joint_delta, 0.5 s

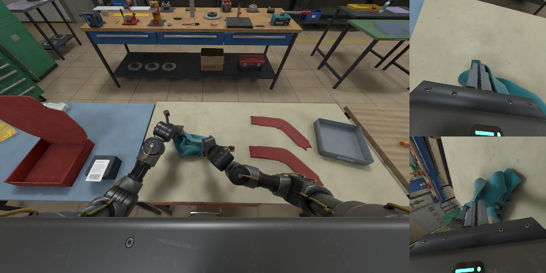R joints 27 17 -74 110 28 -67 117, 506 1 951, 72 31 -63, -56 -27 -78, 3. L joints 18 9 -25 94 -2 -66 24, 631 162 920, 68 -7 -73, -10 -100 0, 4. Torso joints 877. Base. Head 0 55. Camera 122 0 1562, 57 0 -82, 0 -100 0

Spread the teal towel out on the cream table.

R547588548560393587536501 L512550429640596520479499 B500500500
